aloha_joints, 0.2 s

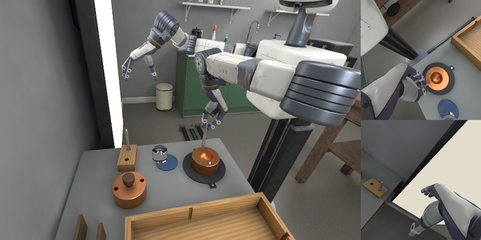R joints 92 30 -71 91 -120 91 -124, 636 -104 272, 0 0 -100, 100 0 0, 96, tips 15 -12 123, 21 106 124, 4 106 125, -13 107 122, -28 104 102. L joints 107 34 -100 115 113 -91 -101, 420 122 171, 42 8 -90, 91 -5 42, 6, tips 17 -37 124, 24 -57 125, 6 -59 125, -10 -43 56, -22 -42 51. Torso joints 678. Camera 655 618 529, -22 -81 -54, -97 22 7
[1.861, 0.588, -1.740, 2.001, 1.979, -1.595, -1.768, 0.06, 0.017, -0.037, 0.124, 0.024, -0.057, 0.125, 0.006, -0.059, 0.125, -0.010, -0.043, 0.056, -0.022, -0.042, 0.051, 1.611, 0.515, -1.239, 1.591, -2.088, 1.583, -2.158, 1.00, 0.015, -0.012, 0.123, 0.021, 0.106, 0.124, 0.004, 0.106, 0.125, -0.013, 0.107, 0.122, -0.028, 0.104, 0.102, 0.678]

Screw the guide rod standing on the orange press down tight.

[1.846, 0.593, -1.711, 2.063, 1.889, -1.684, -2.219, 0.00, 0.016, -0.055, 0.117, 0.022, -0.047, 0.122, 0.006, -0.049, 0.121, -0.010, -0.043, 0.056, -0.021, -0.041, 0.051, 1.611, 0.515, -1.240, 1.591, -2.089, 1.582, -2.158, 1.00, 0.015, -0.012, 0.123, 0.021, 0.106, 0.124, 0.004, 0.106, 0.125, -0.013, 0.107, 0.122, -0.028, 0.104, 0.102, 0.678]
